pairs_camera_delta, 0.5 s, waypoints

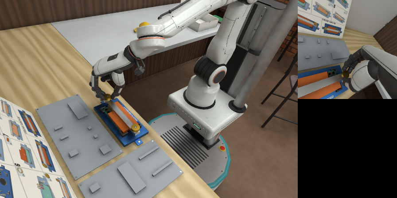R -163 -15 808, -14 73 67, -99 -17 -1, 20, tips 18 45 176, 34 84 177, 9 87 178, -14 61 79, -31 60 72. Base. Camera 616, 12 -73 -67

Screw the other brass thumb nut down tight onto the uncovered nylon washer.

position x=+0 y=-2 z=-1 rotation rx=-4.8 ry=+31.8 rz=+28.7 grip=-15 thumb thumb_x=+9 thumb_y=+18 thumb_z=-5 index index_x=-3 index_y=-9 index_z=-2 middle middle_x=-1 middle_y=-12 middle_z=-5 ring ring_x=-1 ring_y=+0 ring_z=+0 little little_x=+1 little_y=+0 little_z=+0 | base forward=+0 left=+0 turn_left=+0.0
